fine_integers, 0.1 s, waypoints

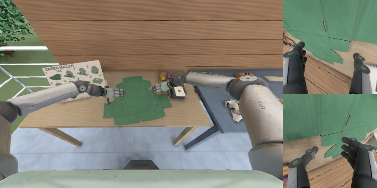R 727 -145 831, 32 53 -79, -37 83 41, 63, tips 0 -42 145, 23 39 146, 0 39 146, -23 39 146. L 653 207 851, 49 -39 -78, 7 91 -41, 126, tips 0 76 145, 23 -74 147, 0 -74 147, -23 -74 147. Base. Head 0 49. Camera 134 1 1461, 66 0 -75, 0 -100 0
72711,-14540,83094,-3940,25964,6954,6340,0,-4163,14491,2303,3946,14641,0,3947,14641,-2303,3947,14641,65279,20687,85132,-577,25631,-5779,12610,0,7572,14487,2303,-7407,14654,0,-7407,14654,-2303,-7406,14655,0,0,0,-12,8506

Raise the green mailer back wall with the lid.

72107,-14067,80933,-3949,25995,6877,6409,0,-4145,14566,2303,3984,14644,0,3984,14644,-2303,3985,14644,64609,20162,82361,-477,25651,-5751,12610,0,7575,14485,2303,-7408,14653,0,-7408,14653,-2303,-7408,14653,22,-18,-4,-156,8606
